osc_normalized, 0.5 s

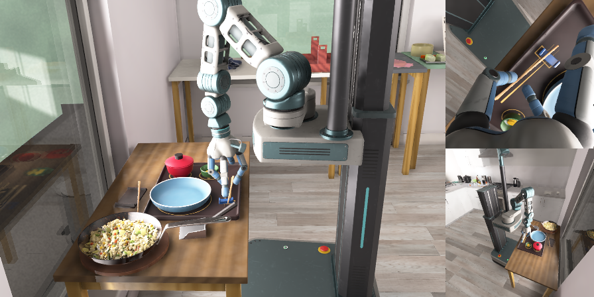R 259 55 47, -13 2 -99, 99 7 -13, 21, tips 0 -20 157, 124 0 138, 0 20 157, -123 0 139. Base. Camera 50 1271 693, 17 -90 -40, -99 -17 -4

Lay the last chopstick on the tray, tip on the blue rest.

[0.472, 0.078, 0.374, -0.001, -0.054, 0.096, 0.73, 0.000, 0.000, 0.000, 0.000, 0.000, 0.000, 0.000, 0.000, 0.000, 0.000, 0.000, 0.000, 0.000, 0.000, 0.000]
